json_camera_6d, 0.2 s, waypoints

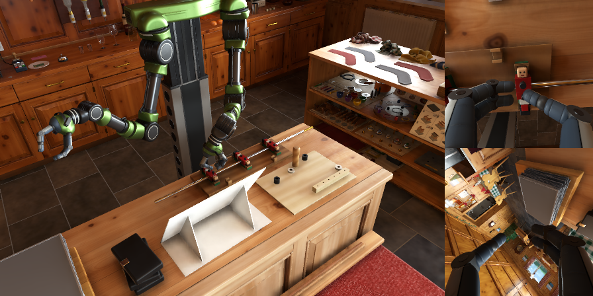R -607 14 1218, -18 86 -47, 65 46 61, 41, tips 0 -30 145, 12 29 147, -12 29 147. L -38 96 1605, 6 81 58, -91 28 -31, 12, tips 0 15 129, 12 -14 130, -12 -14 130. Base. Camera 1967, -6 -81 -58
{"right": {"position": [-0.607, 0.014, 1.218], "rotation": [-0.743, 0.199, 0.639, 0.646, 0.464, 0.606], "gripper": 0.041, "thumb": [0.000, -0.030, 0.145], "index": [0.012, 0.029, 0.147], "middle": [-0.012, 0.029, 0.147]}, "left": {"position": [-0.038, 0.096, 1.605], "rotation": [0.413, 0.514, -0.752, -0.909, 0.283, -0.306], "gripper": 0.012, "thumb": [0.000, 0.015, 0.129], "index": [0.012, -0.014, 0.130], "middle": [-0.012, -0.014, 0.130]}, "base": [0.000, 0.000, 0.000]}

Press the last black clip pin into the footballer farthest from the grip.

{"right": {"position": [-0.607, 0.014, 1.218], "rotation": [-0.743, 0.199, 0.640, 0.646, 0.464, 0.606], "gripper": 0.041, "thumb": [0.000, -0.030, 0.146], "index": [0.012, 0.028, 0.147], "middle": [-0.012, 0.028, 0.147]}, "left": {"position": [-0.035, 0.103, 1.608], "rotation": [0.413, 0.513, -0.753, -0.909, 0.283, -0.306], "gripper": 0.003, "thumb": [0.000, 0.010, 0.129], "index": [0.012, -0.010, 0.130], "middle": [-0.012, -0.010, 0.130]}, "base": [0.000, 0.000, 0.000]}
